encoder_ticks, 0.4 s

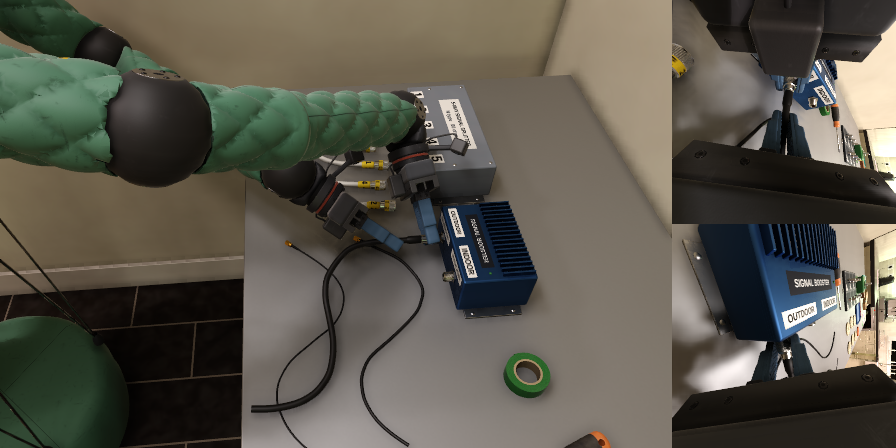R joints 79 16 -115 56 -125 97 52, 973 -276 894, 6 -80 -60, -8 -60 80, 19. L joints 42 3 -61 73 5 -36 85, 911 -271 890, 73 -52 -45, -11 -73 67, 9. Torso joints 833. Camera 674 -859 1637, 15 65 -75, 97 -23 0
2948,2234,742,2682,631,3147,2639,19,2528,2081,1349,2881,2103,1641,3018,9,833

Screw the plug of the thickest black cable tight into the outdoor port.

2924,2412,921,2826,800,2861,2617,9,2527,2080,1351,2878,2099,1643,3019,7,833
